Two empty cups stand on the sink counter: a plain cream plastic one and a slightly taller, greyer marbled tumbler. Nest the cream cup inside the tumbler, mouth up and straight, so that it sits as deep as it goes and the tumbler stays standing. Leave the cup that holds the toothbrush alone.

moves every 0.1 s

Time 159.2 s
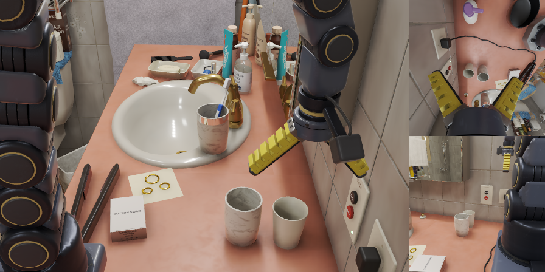C534 R532585352499600500400499504088e493507346

hold
R501504505501503500500
R502512512503508499500
R502521520504514498500
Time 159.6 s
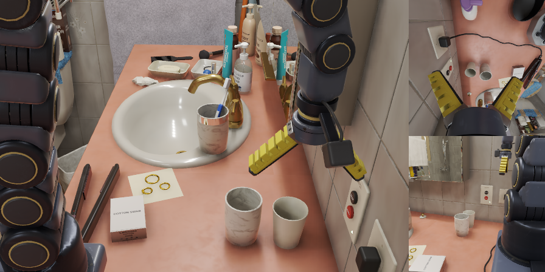C534 R532589356500600503401500512088e494508347

R502528527506520499500
R503533531507523498500
R504535532507523497500
R504535533507523497500
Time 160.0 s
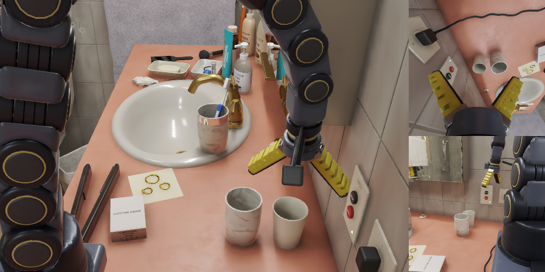C534 R534603369506599511410500544088e500516355

R503535534507524496500
R503535534507524496500
R503535534506524495500
R503535534506524494500
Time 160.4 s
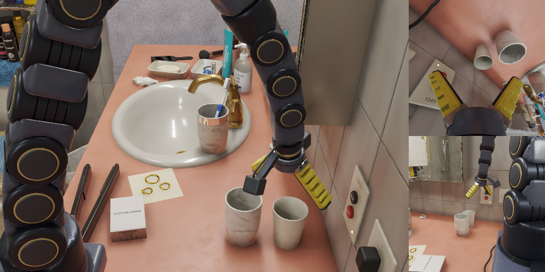C534 R536619384518597516432500574088e504526366

R503535533505524494500
R503532531504522494500
R502528528504519494500
R501520519503513496500
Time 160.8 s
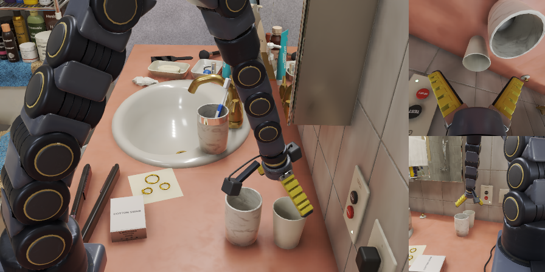C534 R537632396530594514458500591088e506538382

R500509509501506498500
hold
hold
hold
R504506500
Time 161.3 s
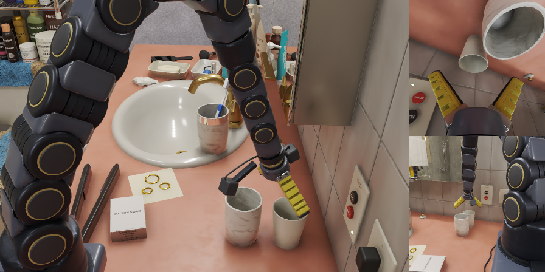C534 R537633398532594513461500592088e505540385

R508513500
R510516500
R510517501
R508516501
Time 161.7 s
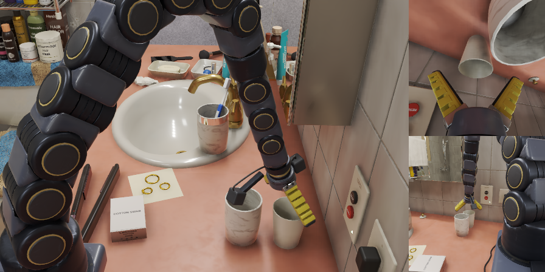C534 R541640398531594513461500592088e511546385

R506512501
R503507501
hold
hold
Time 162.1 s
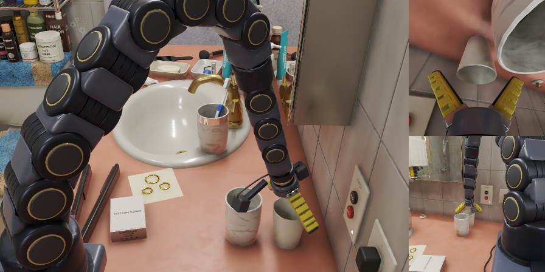C534 R543643398532594513461500592088e513549385

R500500500500500500460
R500500500500500500460
R500500499500500500460
R500500500500500500460
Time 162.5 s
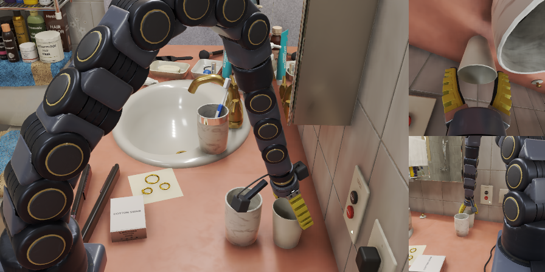C534 R542643398532594513461500592062e513549385

R500500500500500500490
R500500500500500500490
R500500500500500500490
hold
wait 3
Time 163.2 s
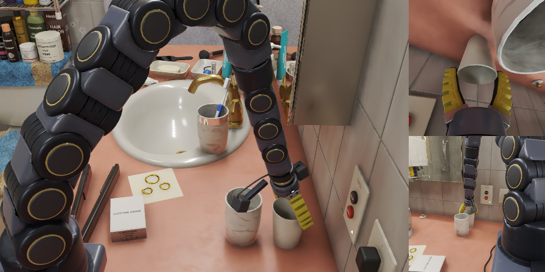C534 R543643398532594513461500592062e513549385

R498489498
R497476496
R496464495
R494457494
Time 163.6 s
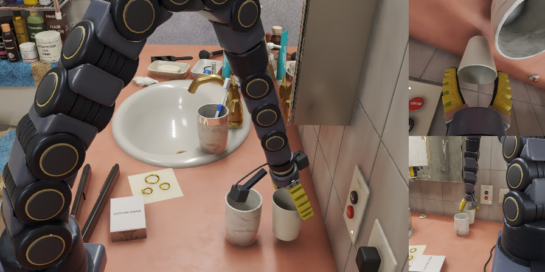C534 R541634396532594513461500592062e508541384

R489454496
R482456499500500501500
R472465505
R462478511
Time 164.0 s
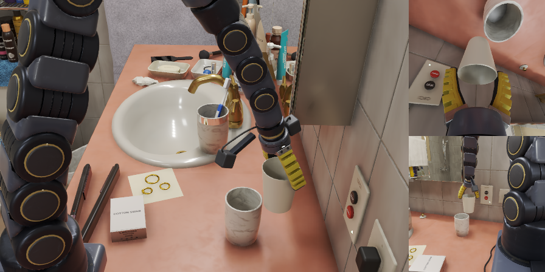C534 R533616396532594514461500592062e493527382

R461491513
R466499514
R479503509
R491501503
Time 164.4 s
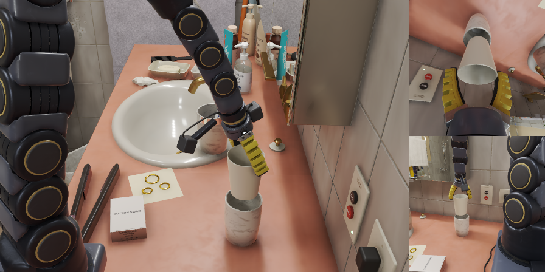C534 R520614401531594513461500592062e480525387

R498500501
hold
hold
hold
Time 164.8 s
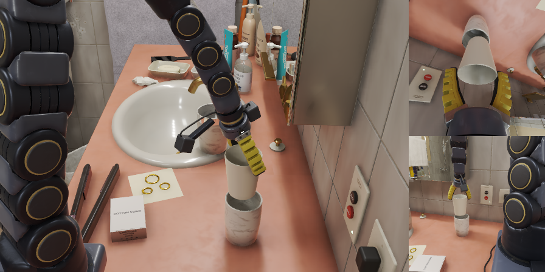C534 R519614401531594513461500592062e479525387

R503509498500500501500
R505518496499500501500
R504525497
R502527499499500501500
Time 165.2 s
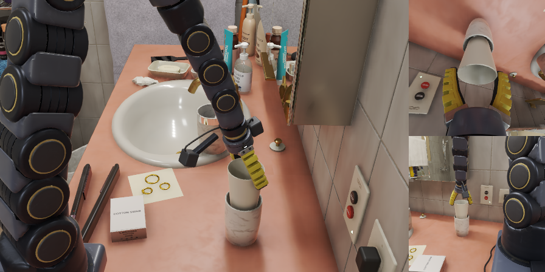C534 R520622400530595512461500592062e485530388

R500528500
R500527499
R500521499
R500516500500501500500
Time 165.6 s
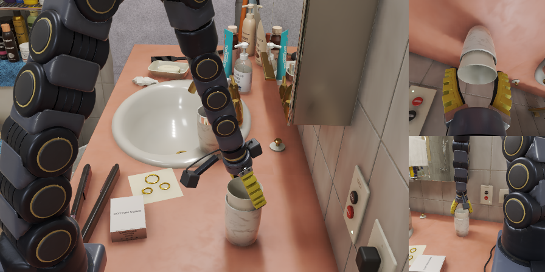C534 R520633400529595512461501592062e494538389

R500512500
R500510500
R500507500500500500490
R500505500500499500490
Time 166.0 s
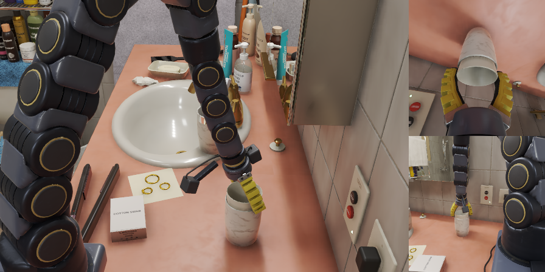C534 R521635400530595512462500592062e496540390

R500504499500499500490
R500503499500500500490
R500503499500500500490
hold
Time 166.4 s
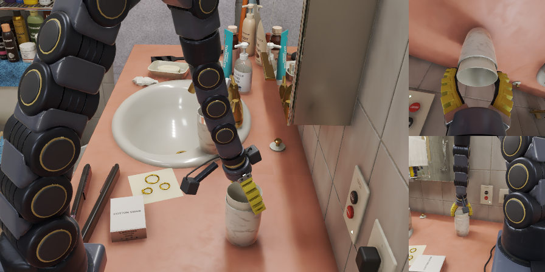C534 R520636400530595512461500592062e497541389

hold
R500502500499500500521
hold
R500501500500500500500
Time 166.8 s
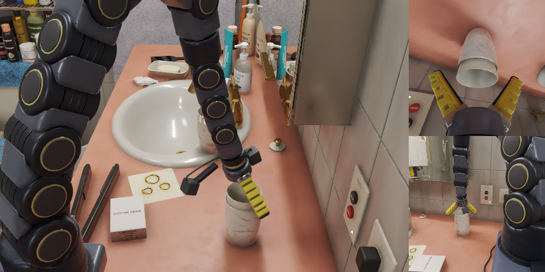C534 R521636400530595512461501592088e496541390

hold
R500498500
R499490500
R498481499
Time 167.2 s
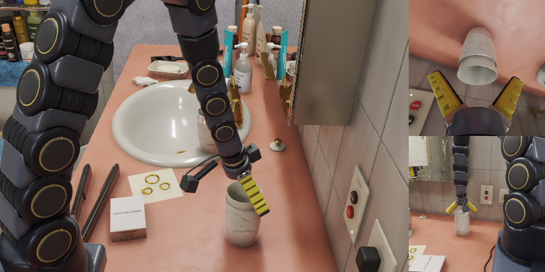C534 R520634400530595512461501592088e495540390

R496470499
R495463499
R494460499
R495460498e465476494
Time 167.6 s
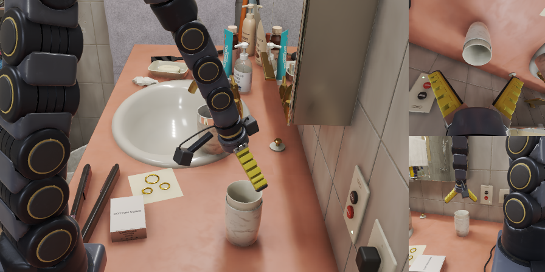C534 R518618399530595512461501592088e483529387

R496466499e470481495
R497475500e479488496
R499486500e489494498
R500496499e497499500
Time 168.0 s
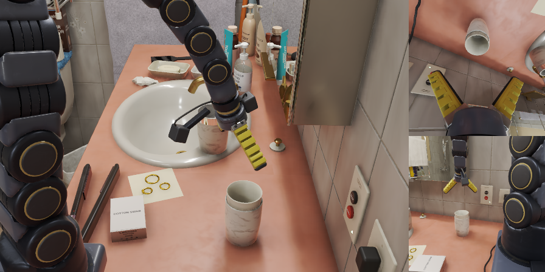C534 R517609399530595512461501592088e473522385

hold
hold
hold
hold
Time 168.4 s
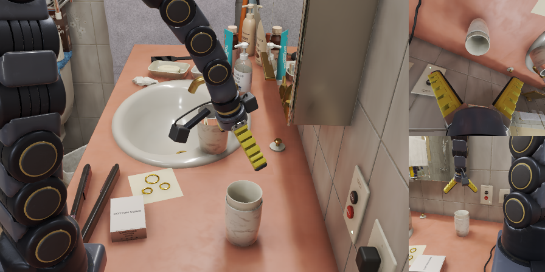C534 R517609399530595512462501592088e473523385

hold
hold
hold
hold
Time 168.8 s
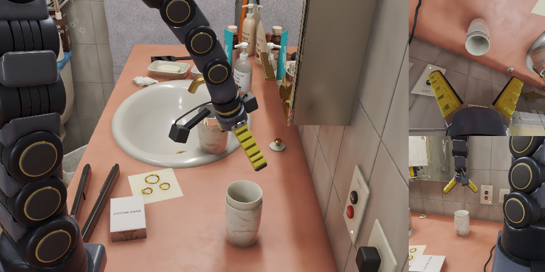C534 R517609399530595512462501592088e473523385

done
